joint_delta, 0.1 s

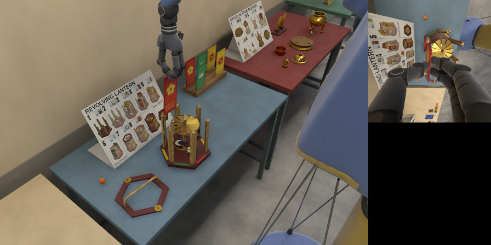R joints 110 14 -112 97 -66 21 -7, 739 74 388, -7 8 -99, -100 -2 7, 0, tips 0 -11 176, 15 10 178, -15 10 178. Torso joints 836. Base. Camera -2 899 1078, 48 -59 -65, -78 -63 0

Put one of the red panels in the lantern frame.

R499490497495495498502500t500509496i500494498m500493498 B500500500
